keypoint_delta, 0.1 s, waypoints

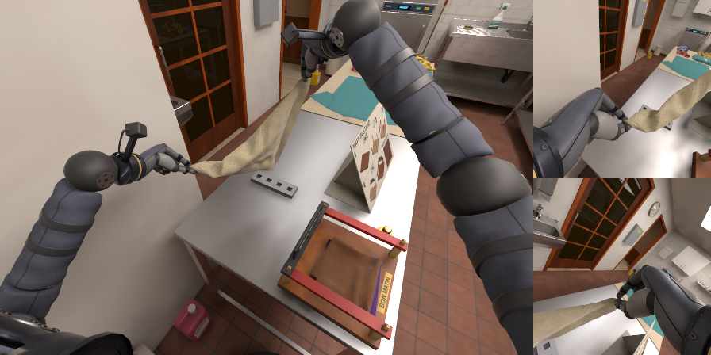R 102 209 591, -7 92 40, -13 -40 91, 0, tips 16 40 124, 17 55 125, 7 45 63, -10 43 56, -22 41 51. L -204 388 424, 65 71 25, 35 0 -94, 0, tips 15 -38 125, 17 -52 126, 7 -45 63, -10 -43 56, -22 -42 51. Base. Head 14 45. Camera 689, 0 71 71, 100 0 0

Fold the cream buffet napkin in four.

R508526510501500500501500500t501513495i501487495m500500500r500500500l501500502 L481482504498501499498501499t501486495i502513495m500500500r499501501l501501501 B500500500
